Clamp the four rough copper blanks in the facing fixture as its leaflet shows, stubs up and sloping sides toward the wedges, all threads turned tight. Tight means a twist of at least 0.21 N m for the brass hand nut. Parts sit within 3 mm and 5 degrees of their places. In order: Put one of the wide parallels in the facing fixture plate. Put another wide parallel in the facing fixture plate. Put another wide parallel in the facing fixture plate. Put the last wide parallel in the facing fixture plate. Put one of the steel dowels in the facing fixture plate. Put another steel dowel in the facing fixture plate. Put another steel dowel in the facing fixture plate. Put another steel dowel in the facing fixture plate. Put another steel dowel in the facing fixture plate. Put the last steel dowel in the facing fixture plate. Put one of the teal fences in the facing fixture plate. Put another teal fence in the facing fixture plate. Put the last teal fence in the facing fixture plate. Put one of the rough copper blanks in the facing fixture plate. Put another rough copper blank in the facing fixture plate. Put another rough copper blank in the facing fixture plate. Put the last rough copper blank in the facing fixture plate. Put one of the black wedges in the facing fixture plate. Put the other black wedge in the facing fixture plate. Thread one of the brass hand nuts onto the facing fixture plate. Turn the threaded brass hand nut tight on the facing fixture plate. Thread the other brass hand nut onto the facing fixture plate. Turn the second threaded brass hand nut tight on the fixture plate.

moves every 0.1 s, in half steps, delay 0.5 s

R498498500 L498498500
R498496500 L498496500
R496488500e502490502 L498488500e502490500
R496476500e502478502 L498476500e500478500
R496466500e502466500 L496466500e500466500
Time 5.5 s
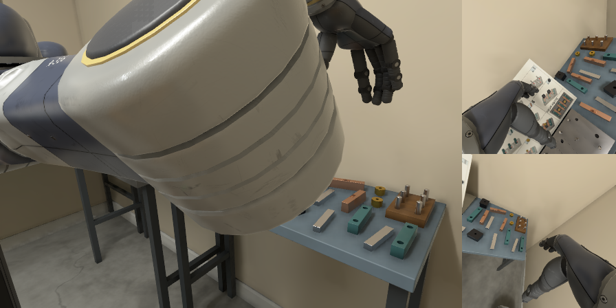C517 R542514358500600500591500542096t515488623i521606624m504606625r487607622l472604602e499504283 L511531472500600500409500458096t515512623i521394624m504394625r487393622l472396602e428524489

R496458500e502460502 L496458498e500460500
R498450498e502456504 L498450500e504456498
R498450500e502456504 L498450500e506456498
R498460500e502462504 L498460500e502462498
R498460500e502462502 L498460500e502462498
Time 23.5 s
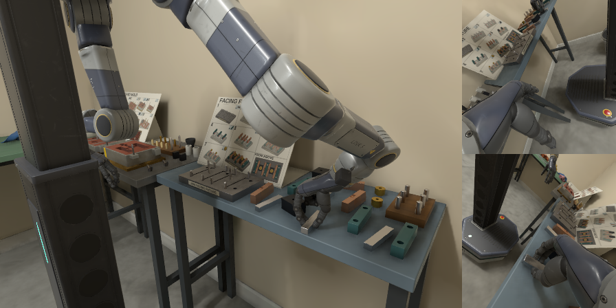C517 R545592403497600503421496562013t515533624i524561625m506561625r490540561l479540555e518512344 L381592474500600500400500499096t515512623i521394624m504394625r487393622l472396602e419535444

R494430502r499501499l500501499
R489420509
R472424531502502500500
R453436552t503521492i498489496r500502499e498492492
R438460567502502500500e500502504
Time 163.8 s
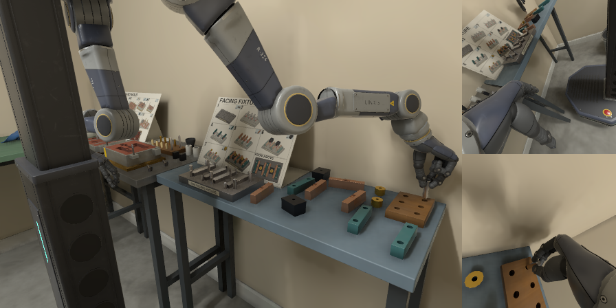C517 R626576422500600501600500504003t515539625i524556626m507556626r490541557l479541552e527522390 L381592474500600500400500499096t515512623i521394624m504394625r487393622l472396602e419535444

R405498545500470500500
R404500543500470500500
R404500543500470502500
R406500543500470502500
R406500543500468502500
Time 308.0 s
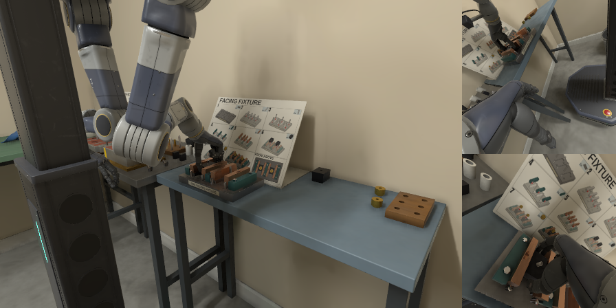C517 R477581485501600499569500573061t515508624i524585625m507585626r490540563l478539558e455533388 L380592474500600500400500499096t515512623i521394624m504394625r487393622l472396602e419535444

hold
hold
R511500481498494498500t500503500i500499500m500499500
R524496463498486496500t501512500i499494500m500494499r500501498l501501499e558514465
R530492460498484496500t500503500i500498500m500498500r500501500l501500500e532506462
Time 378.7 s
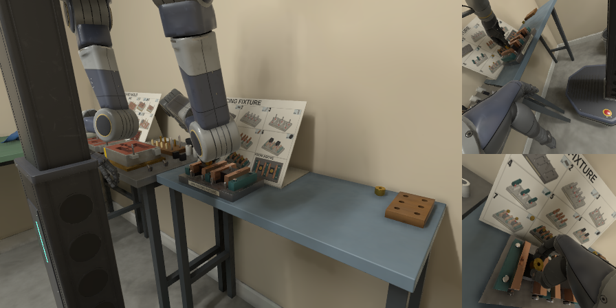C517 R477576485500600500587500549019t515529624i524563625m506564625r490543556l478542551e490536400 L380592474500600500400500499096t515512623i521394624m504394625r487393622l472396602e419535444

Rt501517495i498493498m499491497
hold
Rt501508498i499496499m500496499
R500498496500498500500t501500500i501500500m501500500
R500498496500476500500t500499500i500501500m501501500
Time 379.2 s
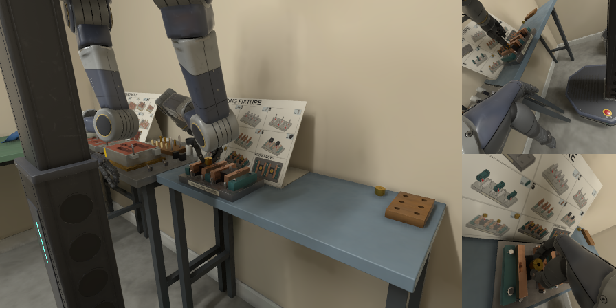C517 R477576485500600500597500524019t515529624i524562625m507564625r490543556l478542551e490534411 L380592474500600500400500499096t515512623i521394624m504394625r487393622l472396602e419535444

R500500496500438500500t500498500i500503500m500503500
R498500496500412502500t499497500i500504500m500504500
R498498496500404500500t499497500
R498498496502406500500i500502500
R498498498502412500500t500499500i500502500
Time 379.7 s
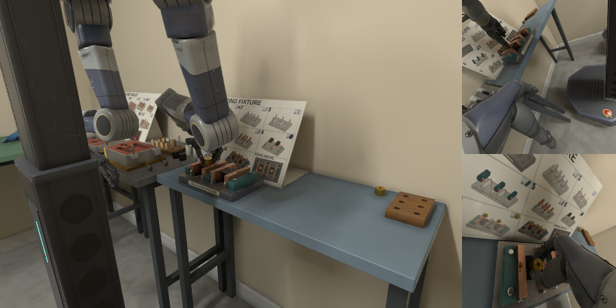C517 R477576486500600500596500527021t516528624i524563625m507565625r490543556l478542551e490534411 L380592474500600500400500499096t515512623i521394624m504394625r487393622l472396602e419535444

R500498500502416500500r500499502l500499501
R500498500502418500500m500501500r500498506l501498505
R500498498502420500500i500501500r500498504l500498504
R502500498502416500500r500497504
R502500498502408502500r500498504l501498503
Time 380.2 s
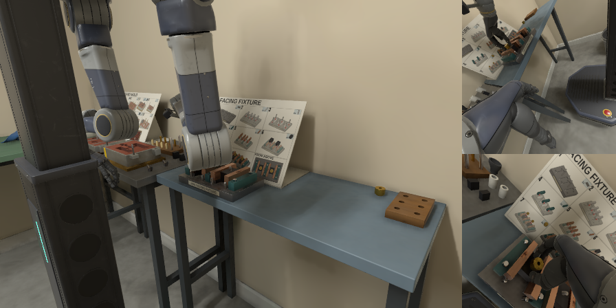C517 R477576485500600499546501589029t515524624i524567625m507569626r490543556l478542551e487538389 L380592474500600500400500499096t515512623i521394624m504394625r487393622l472396602e419535444

R502498498500404502500
R500498498500404500500e573488562
R500500498500404500500r500501501l500500501
R502500496500404502500r500501501
R500500496498402502500r500501501l500501501
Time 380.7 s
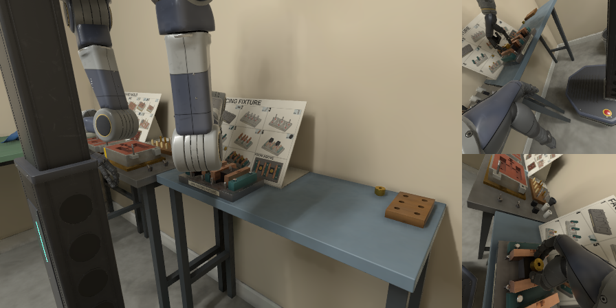C517 R477576485501600499468501595031t515524624i524569625m507570626r490540562l478540555e483538384 L380592474500600500400500499096t515512623i521394624m504394625r487393622l472396602e419535444

R500500498498406500500
R500498498500438500500r500500501l500501501
R500496498500476500500
R500498496
hold
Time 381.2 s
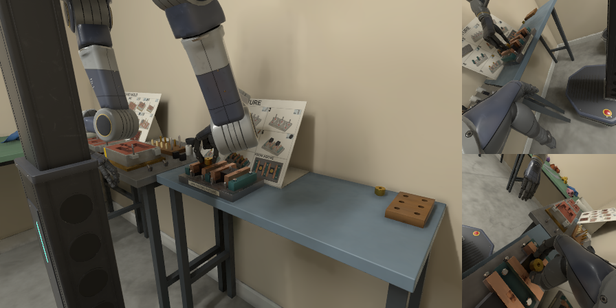C517 R477576485500600501405500532031t515524624i524569625m507570626r490540565l479538558e501534402 L381592474500600500400500499096t515512623i521394624m504394625r487393622l472396602e419535444

hold
hold
hold
R500500500
hold
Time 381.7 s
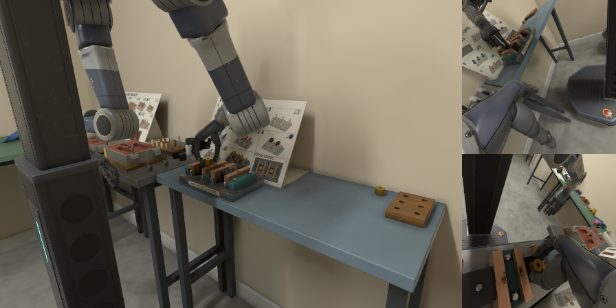C517 R477576485500600500400500495031t515524624i524569625m507570625r490540566l479539559e508527415 L380592474500600500400500499096t515512623i521394624m504394625r487393622l472396602e419535444

hold
Rt500502500i500498500m500497500
R500500498500502500500t500505500i500495500m500495500
Rm500494500
R500500498500502500500t500504500i500496500
R500500498500504500500i499499500m499498499
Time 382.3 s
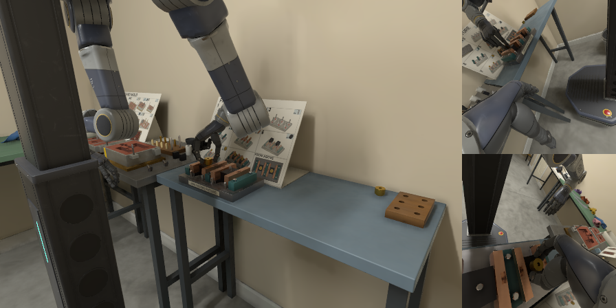C517 R477576485500600500400500495031t515524624i524569625m507570625r490540566l479539559e508527415 L380592474500600500400500499096t515512623i521394624m504394625r487393622l472396602e419535444

R500500496500510500500t501510497i499496498m499495497r500500498l500500498
R500500496500546500500t501518494i499492497m499491496r500500497l501500497
R498500498500584500500t502518494
R496498498502600500500t502518494i498491498m500491497r500500497l501501497
R496498498502604500500t503519493i498491497m500491496r500500497
R496498498500604500500r500500497l500500498
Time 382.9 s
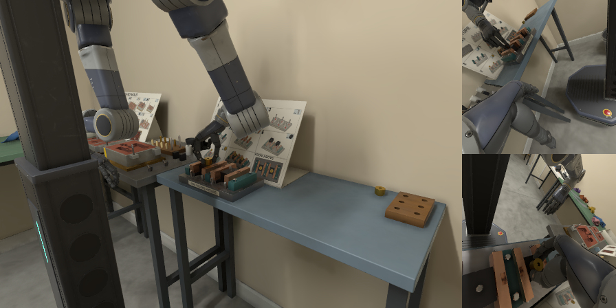C517 R477577485500600500400500497023t515528625i524565626m507566626r490540566l479539559e508527414 L380592474500600500400500499096t515512623i521394624m504394625r487393622l472396602e419535444

R498498500500602498500t503519494r500500497l500500498
R498498500500596498500i498490497m500490496l500500498
R498498500500590498500r500501497l500501498
R498498500500586498500
R498498500500582500500
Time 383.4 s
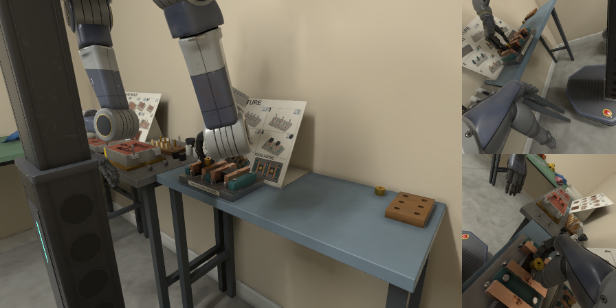C517 R477577485500600500424500565019t514530624i524564625m506565625r490540562l479540555e495536395 L381592474500600500400500499096t515512623i521394624m504394625r487393622l472396602e419535444

R498498500500580500500m500491497r499501499l500501499
R498498500500582498500
R500498500500586498500
R502498500500592500500r500501499
R502498500500600500500
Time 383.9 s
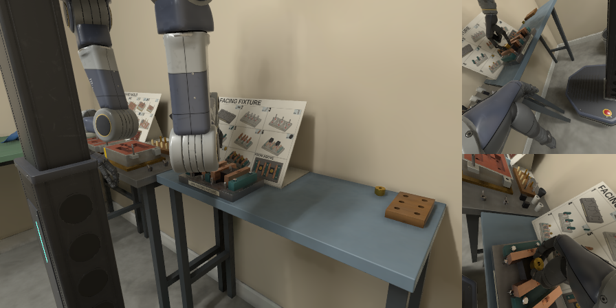C517 R477577485500600499504501600019t515530624i524564625m506564625r491541558l479541552e482538383 L380592474500600500400500499096t515512623i521394624m504394625r487393622l472396602e419535444

R502496500500578498500
hold
R500496498498508500500
Rt503518494i499492498m500492497r500501499
Rt503517495
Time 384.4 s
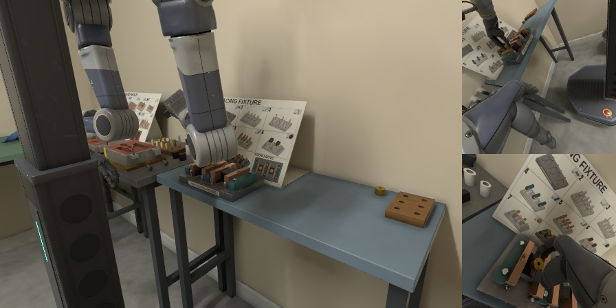C517 R477577485500600500575500566019t515530624i524564625m506564625r490542557l478542551e490537396 L380592474500600500400500499096t515512623i521394624m504394625r487393622l472396602e419535444

Rt501508498i499496499m500496499
R502498498500498500500t499500500i499500500m499500500r500499500
R502498498500472502500t500499500i500502500m500502500
R500500496500432502500t500498500i500503500m500503500
R498500496500410500500t500498500i500504500m500504500
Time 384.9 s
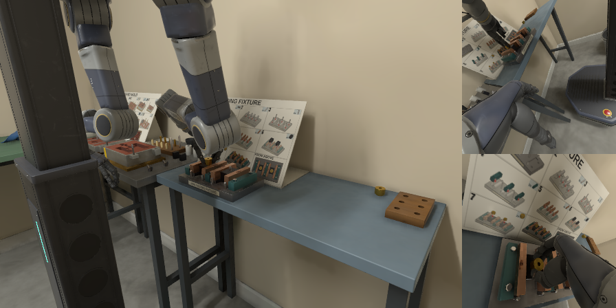C517 R477577485501600500593500536019t514530624i524564625m506564625r490542556l478542551e491534408 L380592474500600500400500499096t515512623i521394624m504394625r487393622l472396602e419535444

R498500494500408500500i500502500m500503500
R498500496502412500500
R498498498502418500500t500498500r500499502l500499501
R498498498502420500500i500501500r500499506l500499503
R500500498502418500500t501499500r500499505l500499503
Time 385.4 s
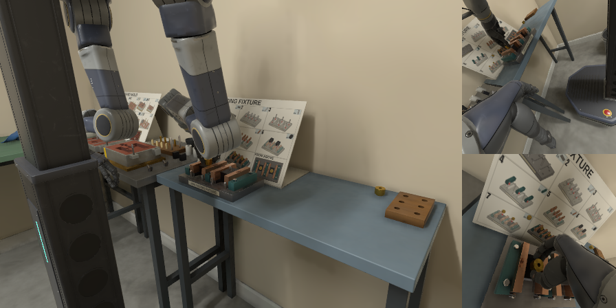C517 R477577486500600499582501558024t514527624i524566625m506566625r490542556l478542551e491536400 L380592474500600500400500499096t515512623i521394624m504394625r487393622l472396602e419535444

R502500498502418500500i500502500l501498506
R500500498500414502500r500500502l501499504
R500500498500406502500r500500502l501499504
R500500498500420500500m500501500r500500502l500500502e558494545
R500500498500458500500r500500502
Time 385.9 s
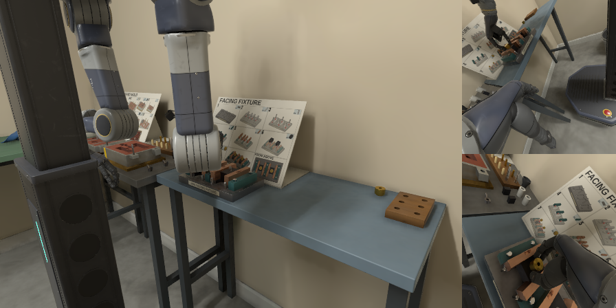C517 R477577485500600499513501599029t514524624i524568625m506569625r490541558l478541552e482538383 L380592474500600500400500499096t515512623i521394624m504394625r487393622l472396602e419535444

Rr500500502
R498500496r500500502
hold
hold
R500500498500502500500t500503500i500498500m500497500
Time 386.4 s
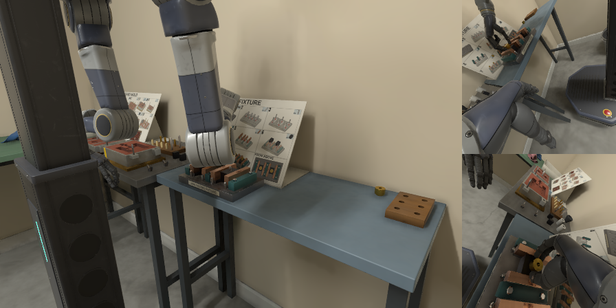C517 R477576485500600500438500579031t515524624i524570625m506569625r490541563l479539559e491537391 L380592474500600500400500499096t515512623i521394624m504394625r487393622l472396602e419535444

Rt500505500i500496500m500495500
R500500498500502500500m500495500
R500500498500504500500t500505500i500496500m500495500
Rt500504500i500496500m500499500
R498500498502508500500t500499500
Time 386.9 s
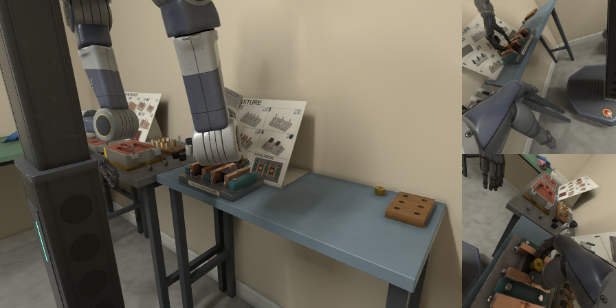C517 R477577485500600500434500575031t515524624i524570625m506570625r490540566l479539559e492537392 L380592474500600500400500499096t515512623i521394624m504394625r487393622l472396602e419535444

R498500498500536500500t500501499i500501500m500498499
R498500498500564500500t501514496i499496499m500492497r500500499l500500499
R500500498500576500500t503526492i498490497m500487495r500500497l501500497
R500498498500574500500t504533487i498485495m499483493
R498496500502546498500t506531487i498484494r500500497
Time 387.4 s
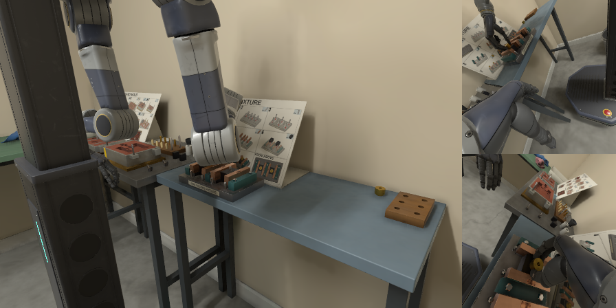C517 R477577485500600500436500577022t515528625i524565625m506566626r490540566l479539559e492537392 L380592474500600500400500499096t515512623i521394624m504394625r487393622l472396602e419535444

R498496500502516498500i497484494r500500497l501500498
Rt506527489i497487495m500485493l500500498
Rt506529488i497486495m500484493r500500497l500500498
R500498500500504500500t506530487i497485495r500500497l500500498
R500498500500526500500l500501498
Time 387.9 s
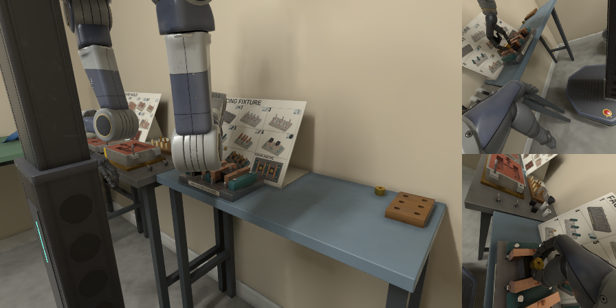C517 R477577485499600499485501599019t513531624i524564625m506565625r490540563l479539557e482538383 L380592474500600500400500499096t515512623i521394624m504394625r487393622l472396602e419535444

R500498500500550500500r499501498l500501498
R500498500500560500500
R500498500500558500500
R502498500500536500500t507530487r500501499l500501499
hold
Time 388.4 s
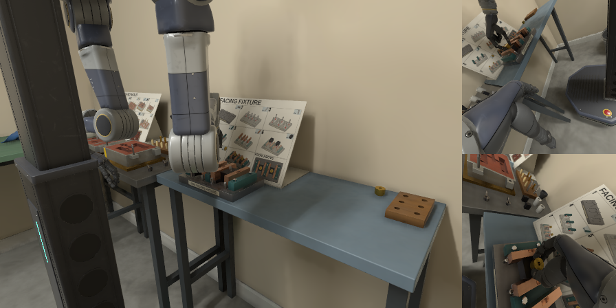C517 R477577485500600500494500600018t514531624i524563625m505564625r491540559l479539554e482538383 L380592474500600500400500499096t515512623i521394624m504394625r487393622l472396602e419535444

hold
R502496500500502500500t509531487r500501499l500501499
hold
hold
R502498500500526500500
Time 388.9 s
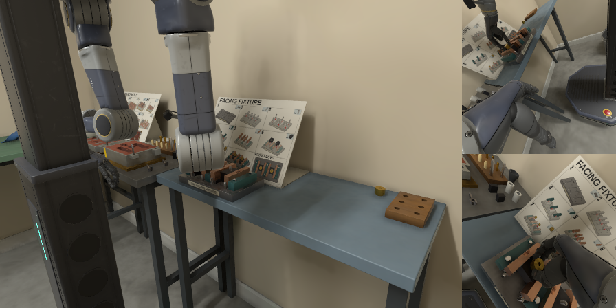C517 R476577485500600500537500593018t512531624i524563625m505564625r490541557l479540552e484538384 L380592474500600500400500499096t515512623i521394624m504394625r487393622l472396602e419535444

R502498500500552500500t510531487r500501500
R502498500500562500500
R504498498500560500500t512531487i497485494
R502498500500538500500
Rt515531487
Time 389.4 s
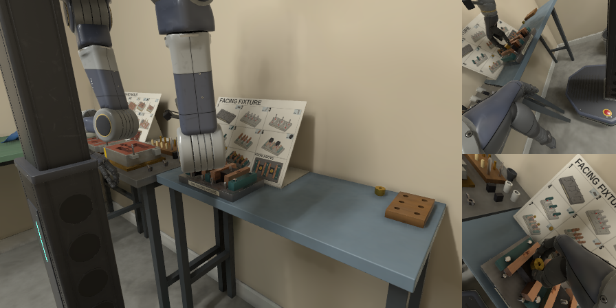C517 R476577485500600500538500592018t512531624i524563625m505564625r490542556l478542550e484538385 L380592474500600500400500499096t515512623i521394624m504394625r487393622l472396602e419535444

hold
hold
R502498500500540502500t517532486
R502498500500572502500
R498498502500554500500
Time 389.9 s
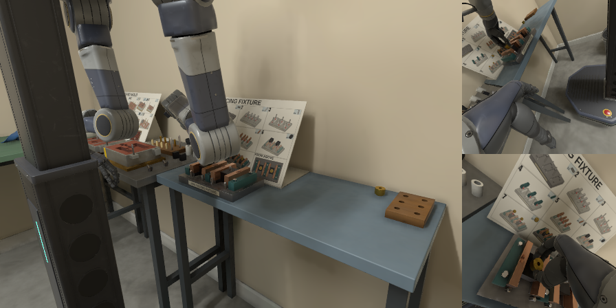C517 R477577485500600500575500566017t509531624i524562625m506564625r490543556l478542550e490537396 L380592474500600500400500499096t515512623i521394624m504394625r487393622l472396602e419535444

R498496502t518532486i496484494m500488495
Rt520532486i496483494
hold
R500498502500508502500t522532485i496483493m500488494
R500498502500542502500
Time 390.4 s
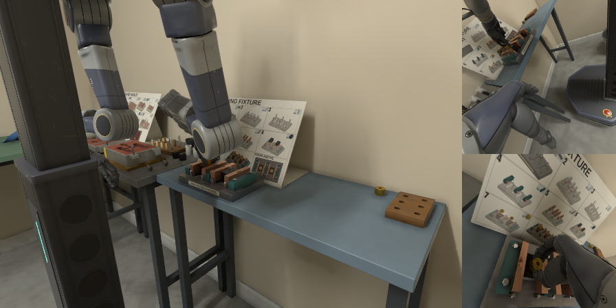C517 R477577485500600500590500543016t509531624i525563625m505561625r490543556l478542550e491535405 L380592474500600500400500499096t515512623i521394624m504394625r487393622l472396602e419535444

R500498502500570502500
R500498504498552500500i495482493
Rt510529488i496486495m500489495
R499496510502504502500
hold
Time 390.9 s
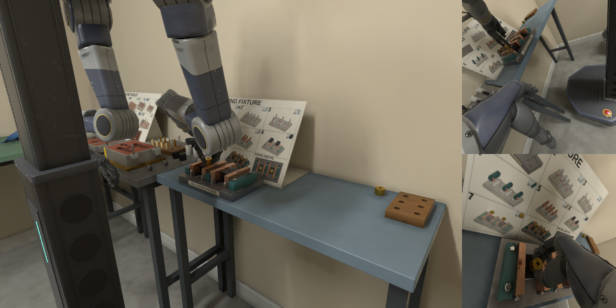C517 R477577485500600500594500534015t508532623i525563625m505561625r490543556l478542550e491534408 L380592474500600500400500499096t515512623i521394624m504394625r487393622l472396602e419535444

Rt509520493i498489496m500493496
Rt504506499i499496499m500498499
R500496508500498502500t501498500i500501500m500501500
Rt502497500i500502500m500502500
R498498506500490502500t503496500i500504500m500503500
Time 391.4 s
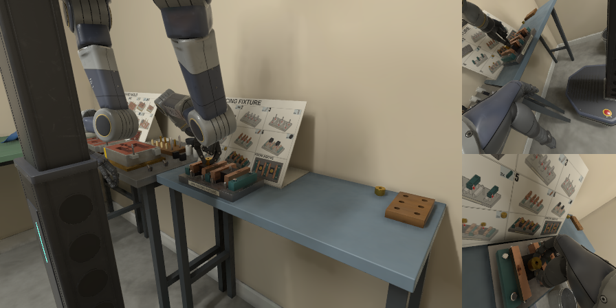C517 R477577484501600500600499501011t506535622i524563625m505558623r490543556l478542550e488531417 L380592474500600500400500499096t515512623i521394624m504394625r487393622l472396602e419535444

R498500502500460502500t504497500i500505500m500503499
R498502500500428502500t508492501i500507500m501508500r500498503l500498504e526520435
R498502496500414502500t510492502i500503500m501510501r500497504l500499503
R498502494500410500500t511493502m502510502r500498507l501498506
R498500494500410500500t505498501m501503501l501499503
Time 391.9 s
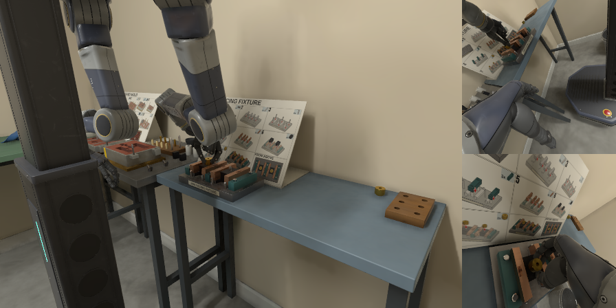C517 R477576485501600500600499502017t503531622i524565625m504561624r490543556l478542550e488531417 L380592474500600500400500499096t515512623i521394624m504394625r487393622l472396602e419535444

R498500496500418500500t501501500m501499500r500499503l500500502
R498500498502450500500r500500502l500500502
Rt499501500r500500502
R500500498i500501500r500500502
R500500498500500500500l500500502
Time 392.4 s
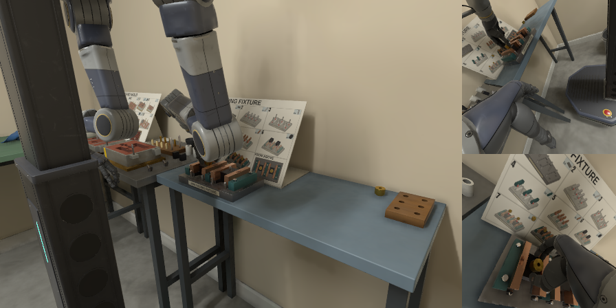C517 R477577485500600499574501567037t516520624i524571625m506574625r490540562l478540555e492536400 L380592474500600500400500499096t515512623i521394624m504394625r487393622l472396602e419535444

Rr500500501
Rt500504500i500497500m500497500l501500501
Rt500505500m500496500
R498500498500502500500i500496500m500496500
Rt500504500i500496500m500496500
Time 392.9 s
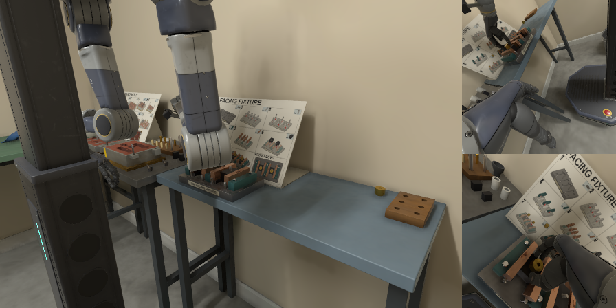C517 R477576485500600500550500586035t515522624i524571625m506572625r490540565l478539558e487538388 L380592474500600500400500499096t515512623i521394624m504394625r487393622l472396602e419535444

R500500498500502500500t500504500m500496500
R500500498500504500500t500504500i500496500m500496500
Rt500499500i500497500m500501500
R500500498500502500500i500496500
R500500498500504500500t500507498i500499500m500497499
R500498498500506500500t501519495i499493498m499490497r500500497l500500498
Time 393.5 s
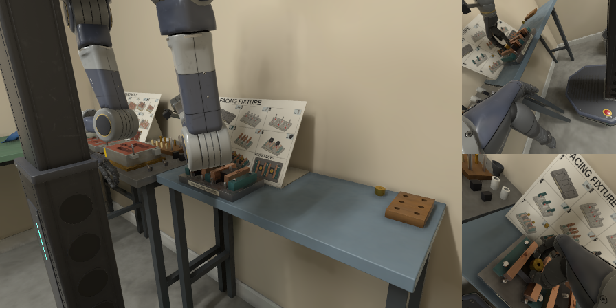C517 R477577485500600500551500586025t515527624i524567625m506567625r490540566l479539559e487538388 L380592474500600500400500499096t515512623i521394624m504394625r487393622l472396602e419535444

R500498498500508500500t501520494i499493497
Rt502521493i498491496m499490496r500500497l500500497
Rt503522493i498490497m500489496r500500497
Rt503522492r500500497l501500498
Rt503524491i498489496m500488495r500500497l501501498
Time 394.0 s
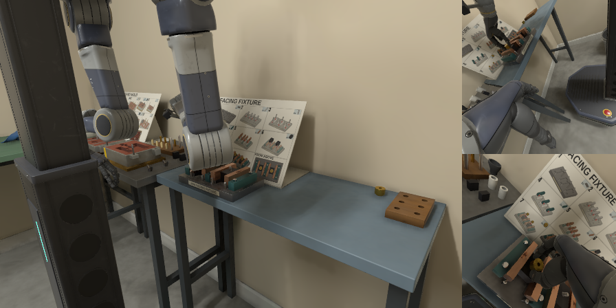C517 R477577485500600500554500584023t515528624i524564625m506566625r490540566l479539559e487538389 L380592474500600500400500499096t515512623i521394624m504394625r487393622l472396602e419535444

R502498498500506500500t503527490i498488496m500487495r500500497l500501498
R502498498500530500500t504528489i498487495l500500498
R502498498500550500500t504530488i497486495m500485494r500501497l500500498
R502498498500538500500i497486495l500501498
R504498498500516500500t508530487m499484493
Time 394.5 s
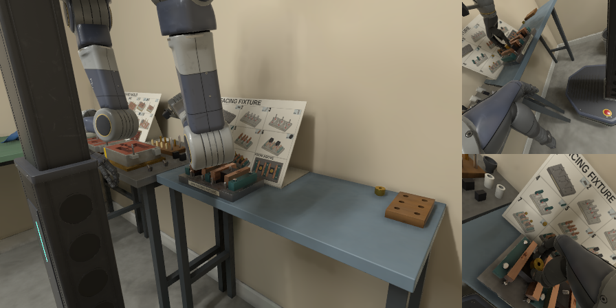C517 R477577485500600500556500583019t515530624i524563625m506564625r490540561l479540556e488538390 L380592474500600500400500499096t515512623i521394624m504394625r487393622l472396602e419535444

Rt510530487r499501499l500501499
hold
R504498496500506500500t512530487r499501499
R504498496500526500500
R504498498500546500500
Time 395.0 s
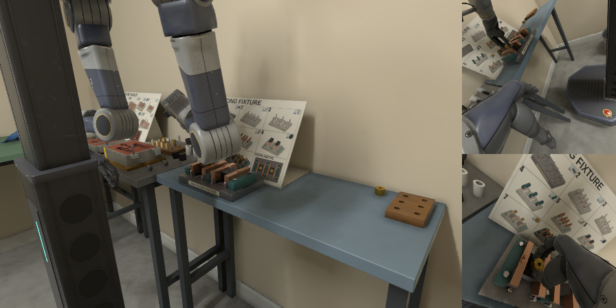C517 R476577486500600500575500566018t510531624i524562624m506565625r491541557l479541552e491537397 L380592474500600500400500499096t515512623i521394624m504394625r487393622l472396602e419535444

R502498498500534500500
Rt513531487i497486495r500501500l500500499
R500498500500504500500
Rt515531487
hold
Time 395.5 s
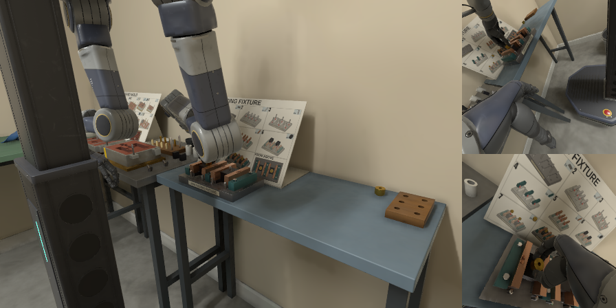C517 R477577485500600500581500559017t511531624i524563625m506564625r490542556l478542551e491536400 L380592474500600500400500499096t515512623i521394624m504394625r487393622l472396602e419535444

R500498500500506500500
R502498500500526500500t516531487
R502498500500544500500
R500498500500534500500t518531486
hold
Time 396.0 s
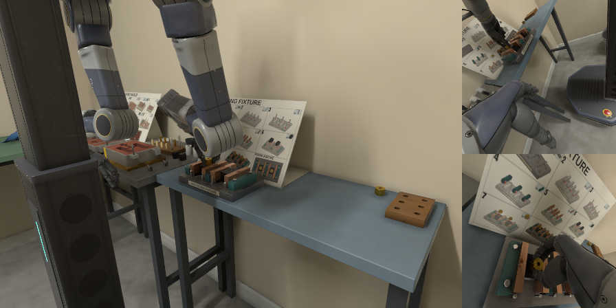C517 R477577485500600500589500546017t509531623i524562625m506564625r490543556l478542551e492535405 L380592474500600500400500499096t515512623i521394624m504394625r487393622l472396602e419535444

Rt520531486i496484494m500488494
hold
R500498502500508500500
R500498502500528500500
R500498502500546502500t521532486
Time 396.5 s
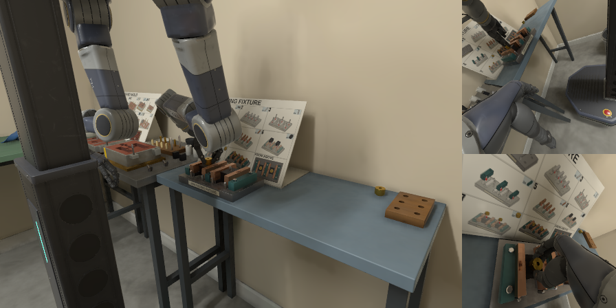C517 R477577485500600500596500527016t508531623i525563625m505562624r490543556l478542551e491533411 L380592474500600500400500499096t515512623i521394624m504394625r487393622l472396602e419535444

R500498502500536502500
R499496510502514500500i497481493m500493497
hold
Ri497480492m500498499
Rt512523491i498484494
